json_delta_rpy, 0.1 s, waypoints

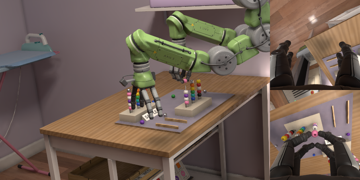R 448 50 168, 0 0 -100, 33 94 0, 15, tips 18 -16 147, 18 15 147, -18 7 144, -18 -9 143. L 408 435 157, 0 0 -100, 84 -54 0, 126, tips 18 74 147, 18 -74 147, -18 -74 147, -18 74 147. Base. Camera -432 1773 676, 53 -80 -27, -85 -52 -11

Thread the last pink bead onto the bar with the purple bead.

{"right": {"position": {"x": -2.1, "y": 0.4, "z": -12.7}, "rotation": {"roll": 0.0, "pitch": -0.2, "yaw": -1.5}, "grip": 0.00, "thumb": {"thumb_x": 0.0, "thumb_y": 5.8, "thumb_z": -2.0}, "index": {"index_x": 0.0, "index_y": -9.2, "index_z": -3.0}, "middle": {"middle_x": 0.0, "middle_y": 0.5, "middle_z": -0.1}, "ring": {"ring_x": 0.0, "ring_y": 0.4, "ring_z": -0.1}}, "left": {"position": {"x": 0.4, "y": 0.0, "z": -0.1}, "rotation": {"roll": 0.2, "pitch": -0.5, "yaw": -0.2}}, "base": {"forward": 0.0, "left": -0.3, "turn_left": 0.0}}
